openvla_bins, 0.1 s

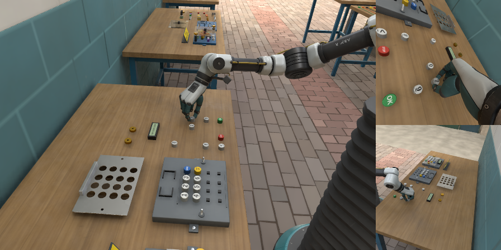R 18 -33 1070, -2 82 57, -75 36 -55, 6, tips 15 33 124, 15 64 125, 7 44 72, -10 40 64, -21 39 57. Base. Camera 608, 2 -82 -58

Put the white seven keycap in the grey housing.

128 124 120 128 128 128 0 128 128 128 128 128 128 128 128 127 128 128 127 128 128 128 128 128 128
